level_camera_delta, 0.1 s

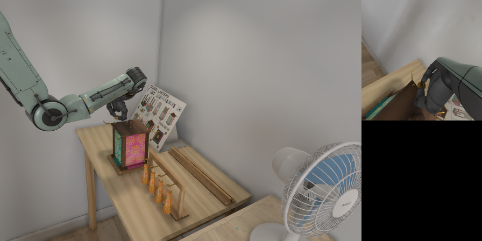R -251 446 1014, 6 99 14, -77 -5 63, 9, tips 22 37 129, 24 75 131, 8 53 78, -14 51 70. Base. Camera 660, 4 39 92, 99 -10 0

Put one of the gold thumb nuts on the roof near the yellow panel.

R493508493500500500497t500502499i500498499m500499503r500499502 B500500500
